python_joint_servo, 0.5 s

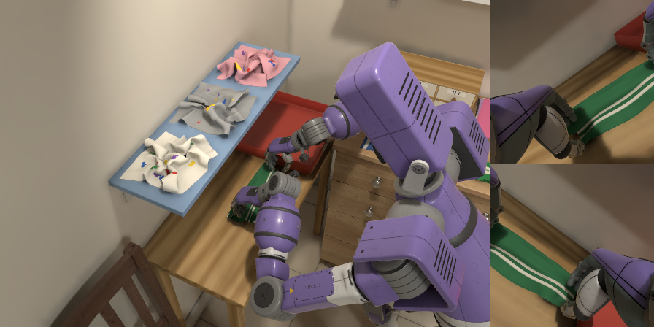R joints 83 58 -64 121 35 -73 62, 523 -198 52, 4 0 -100, 100 0 4, 29, tips 15 25 125, 21 69 126, 4 69 126, -13 69 122. L joints 81 21 -63 111 18 -96 66, 522 4 51, 4 0 -100, -100 0 -4, 35, tips 15 -22 125, 21 -72 125, 4 -72 125, -12 -72 122. Torso joints 342. Base. Camera 117 732 1168, 34 -59 -73, -89 -46 -4
right.servo_j([1.447, 1.011, -1.109, 2.114, 0.610, -1.271, 1.085])
right.gripper.move(0.029)
right.move_thumb(0.015, 0.025, 0.125)
right.move_index(0.021, 0.069, 0.126)
right.move_middle(0.004, 0.069, 0.126)
right.move_ring(-0.013, 0.069, 0.122)
left.servo_j([1.417, 0.367, -1.106, 1.946, 0.318, -1.681, 1.154])
left.gripper.move(0.035)
left.move_thumb(0.015, -0.022, 0.125)
left.move_index(0.021, -0.072, 0.125)
left.move_middle(0.004, -0.072, 0.125)
left.move_ring(-0.012, -0.072, 0.122)
torso.move(0.342)
base.move(0.000, 0.000, 0.000)

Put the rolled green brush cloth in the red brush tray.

right.servo_j([1.480, 0.977, -1.096, 2.041, 0.645, -1.263, 1.033])
right.gripper.move(0.052)
right.move_thumb(0.015, 0.011, 0.125)
right.move_index(0.021, 0.082, 0.126)
right.move_middle(0.004, 0.082, 0.126)
right.move_ring(-0.013, 0.082, 0.122)
left.servo_j([1.448, 0.361, -1.076, 1.875, 0.350, -1.642, 1.107])
left.gripper.move(0.054)
left.move_thumb(0.015, -0.013, 0.125)
left.move_index(0.021, -0.082, 0.125)
left.move_middle(0.004, -0.082, 0.125)
left.move_ring(-0.013, -0.083, 0.122)
